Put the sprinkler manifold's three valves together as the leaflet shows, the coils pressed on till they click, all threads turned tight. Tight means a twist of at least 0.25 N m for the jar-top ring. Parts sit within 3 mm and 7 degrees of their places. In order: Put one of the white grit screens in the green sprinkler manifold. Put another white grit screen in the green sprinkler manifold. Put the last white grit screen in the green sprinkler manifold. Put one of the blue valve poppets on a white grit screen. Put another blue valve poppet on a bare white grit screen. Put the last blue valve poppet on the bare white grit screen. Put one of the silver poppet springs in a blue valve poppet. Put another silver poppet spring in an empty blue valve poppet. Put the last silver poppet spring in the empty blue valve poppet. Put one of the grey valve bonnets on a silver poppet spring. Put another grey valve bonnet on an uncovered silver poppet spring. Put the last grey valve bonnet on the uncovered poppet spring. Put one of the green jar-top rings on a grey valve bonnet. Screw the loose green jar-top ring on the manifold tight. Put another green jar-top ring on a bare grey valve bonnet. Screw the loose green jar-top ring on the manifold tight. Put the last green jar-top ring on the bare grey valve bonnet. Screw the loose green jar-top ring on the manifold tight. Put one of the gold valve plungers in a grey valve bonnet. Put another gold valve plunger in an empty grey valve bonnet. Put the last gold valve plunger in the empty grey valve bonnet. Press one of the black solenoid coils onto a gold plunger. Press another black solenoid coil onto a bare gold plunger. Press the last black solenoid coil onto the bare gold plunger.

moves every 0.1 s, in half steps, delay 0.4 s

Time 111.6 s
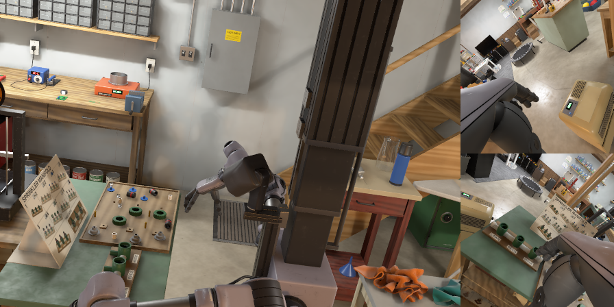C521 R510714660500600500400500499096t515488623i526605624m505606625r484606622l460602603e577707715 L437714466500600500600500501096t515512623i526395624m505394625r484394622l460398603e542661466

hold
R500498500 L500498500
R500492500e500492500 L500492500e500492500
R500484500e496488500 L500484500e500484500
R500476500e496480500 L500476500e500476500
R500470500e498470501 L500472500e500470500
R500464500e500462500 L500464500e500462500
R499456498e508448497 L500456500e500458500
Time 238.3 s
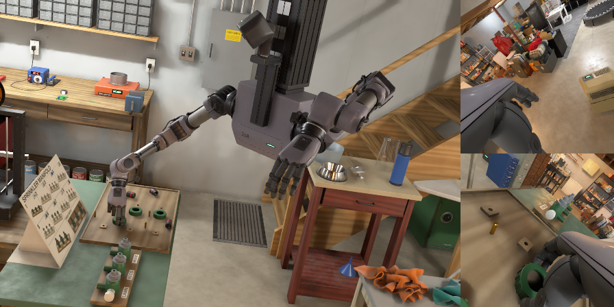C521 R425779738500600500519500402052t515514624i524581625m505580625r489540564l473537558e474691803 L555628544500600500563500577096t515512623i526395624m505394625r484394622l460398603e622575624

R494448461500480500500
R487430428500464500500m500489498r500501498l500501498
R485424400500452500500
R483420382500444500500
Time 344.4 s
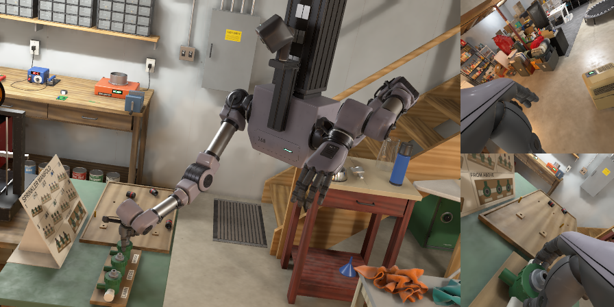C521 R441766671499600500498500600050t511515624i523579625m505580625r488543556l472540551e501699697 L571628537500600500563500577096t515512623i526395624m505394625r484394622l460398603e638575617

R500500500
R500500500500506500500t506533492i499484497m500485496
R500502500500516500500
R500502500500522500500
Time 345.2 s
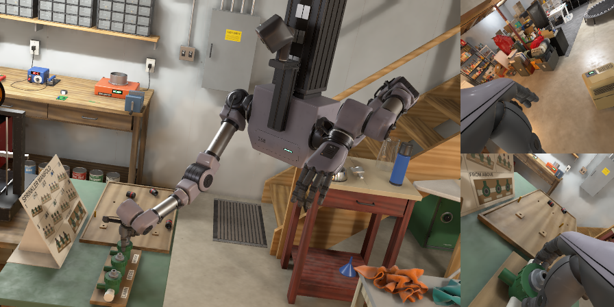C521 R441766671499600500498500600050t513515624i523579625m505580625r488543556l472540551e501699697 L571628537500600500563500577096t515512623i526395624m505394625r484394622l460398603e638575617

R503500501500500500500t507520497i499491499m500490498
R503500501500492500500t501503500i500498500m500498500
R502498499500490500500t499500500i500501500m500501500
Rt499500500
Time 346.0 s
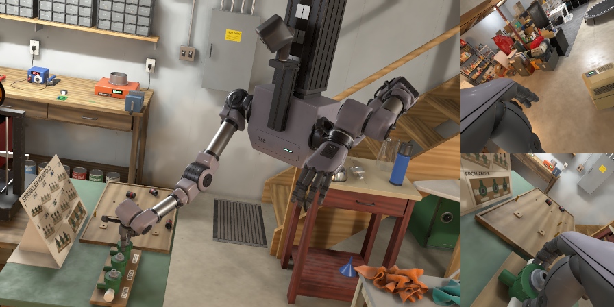C521 R441766671499600500498500600053t512513624i523580625m505581625r488543556l472540551e501699697 L571628537500600500563500577096t515512623i526395624m505394625r484394622l460398603e638575617

R500500500500446500500t503493500i501508500r500499505l500499504
R501502502500464500500i500503500m500504500r500500506l500499505
R500500500t503500500m500499500r500499506l500499505
Rl500499504
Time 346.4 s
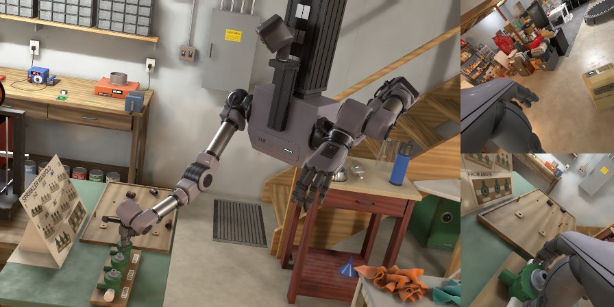C521 R441766671499600500495500600056t511512624i524582625m505583625r488543556l472540551e502700698 L571628537500600500563500577096t515512623i526395624m505394625r484394622l460398603e638575617

Rr500499503l500499503
Rr500500502
hold
R500502500
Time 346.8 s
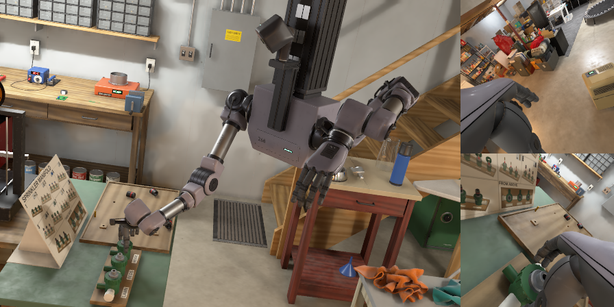C521 R441766671499600500470500595069t514505624i524588625m505590625r489541562l473539556e508705702 L571628537500600500563500577096t515512623i526395624m505394625r484394622l460398603e638575617

hold
R500502500
hold
hold
R499472503
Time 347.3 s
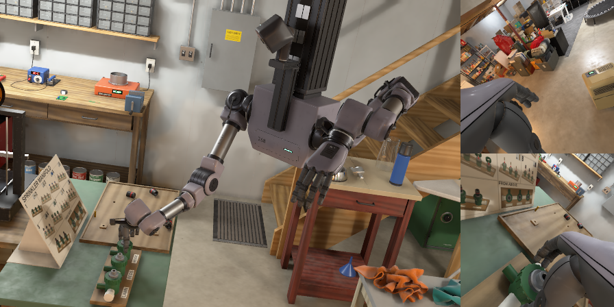C521 R441766671499600500470500596068t515505624i524588625m505588625r489540566l473538559e508705702 L571628537500600500563500577096t515512623i526395624m505394625r484394622l460398603e638575617

R502446511500498500500t500503500i500498500m500498500
R507438541500488500500t500506500i500495500m500495500
R515456578502478499500t500509500i499492500m500492500
R519490607502472499500t500511500i499490500m500490500
R521518617502468499500t500511500i499489500m500489500
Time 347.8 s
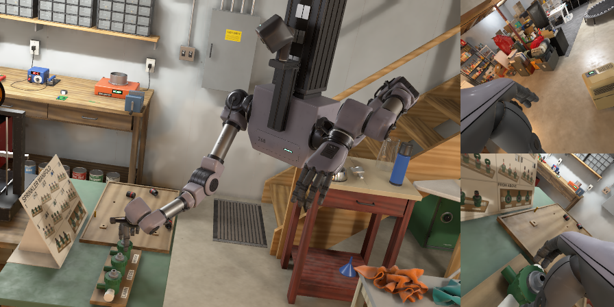C521 R441763671499600499470500595068t515505624i524588625m505588625r489540566l473538559e508705702 L571628537500600500563500577096t515512623i526395624m505394625r484394622l460398603e638575617

R522536619502468499500t500510500i499489500m500489500
R523538621500468500500t500509500i499489500m500489500
R522536619501468502500t500509500
R523536616501468502500t500508500i499495500m500494500
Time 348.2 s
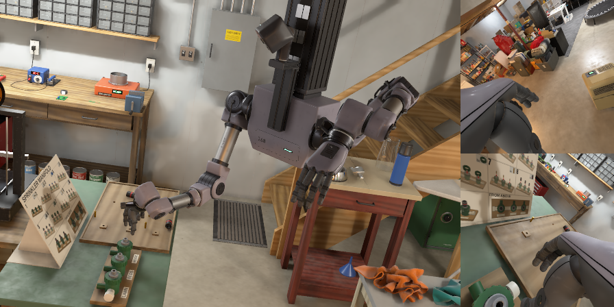C521 R444756687500600499456501590048t515516624i523578625m505579626r489540566l473538559e516714715 L571628537500600500563500577096t515512623i526395624m505394625r484394622l460398603e638575617

R523536616502468499500t500503500i500496500m500496500
R519532607500472500500t500499500i500499500m500499500
R516528583500480500500t501506499i500495499m500496499r500500499
R513524561500488500500t500501500i500499500m500499500r500499500
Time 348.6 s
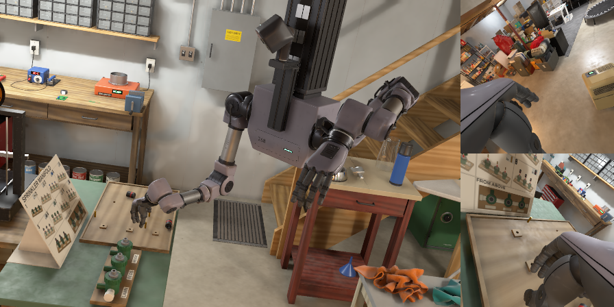C521 R449764712500600500436500577024t515527624i522566625m505566626r489540566l473538559e526721742 L571627537500600500563500577096t515512623i526395624m505394625r484394622l460398603e638575617

R504512528t500502499i500498499m500498499
Rt499499500i500501500m500501500
hold
Rr500501500
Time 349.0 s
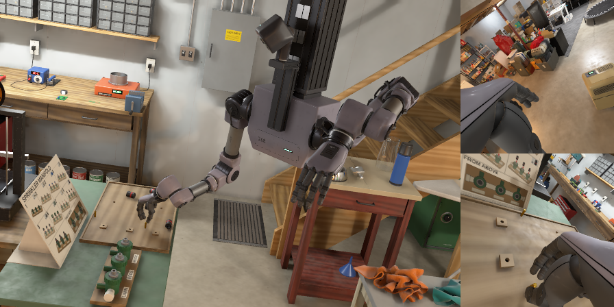C521 R453770732500600500423500564016t515531624i522562625m505563625r489540566l473538559e532718769 L571628537500600500563500577096t515512623i526395624m505394625r484394622l460398603e638575617

R502502499
R500510500
R500518500
R500522500
R502520499m500499500
